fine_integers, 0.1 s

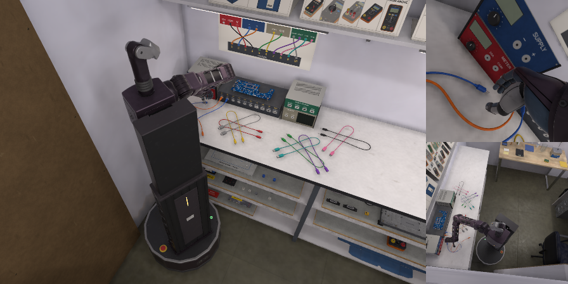R 361 -470 851, -7 -14 -99, 61 -79 7, 30, tips 13 18 105, 17 61 105, 3 61 105, -10 61 102, -23 63 91. Base. Camera -887 283 2125, 55 -35 -76, -56 -82 -3
36055,-47037,85123,28655,9748,-1624,3012,1305,1794,10463,1747,6051,10510,313,6081,10515,-1027,6103,10188,-2320,6263,9148,0,0,0

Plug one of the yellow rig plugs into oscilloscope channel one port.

36800,-48814,85269,27517,12418,-1446,3037,1306,1802,10464,1820,6089,10525,312,6066,10510,-1020,6079,10189,-2303,6238,9133,0,-1,0
